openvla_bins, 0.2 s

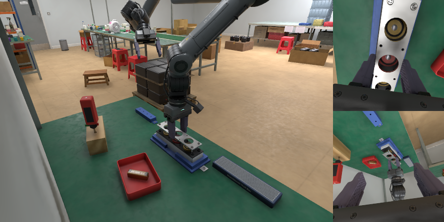R -83 -275 953, 22 96 -19, 95 -17 26, 94. L 44 81 757, 2 88 47, -79 31 -53, 49. Base. Camera 515, -2 -88 -47

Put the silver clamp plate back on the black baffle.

128 128 128 128 128 128 255 128 128 128 128 127 127 106 128 128 128
